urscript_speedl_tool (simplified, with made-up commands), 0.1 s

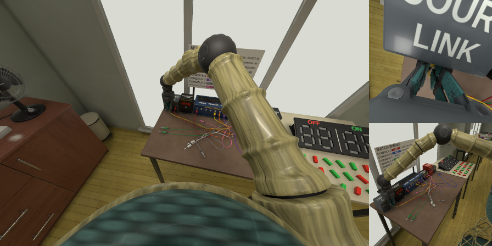R -116 645 744, 0 100 -1, 98 -1 -22, 12. Base. Camera 698, 0 74 67, 100 0 0

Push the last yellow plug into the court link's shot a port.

speedl(in_tool([0.004, -0.004, -0.006, 0.00, 0.00, 0.00]), a=5)
rq_move(195)
set_base([0.000, 0.000, 0.00])
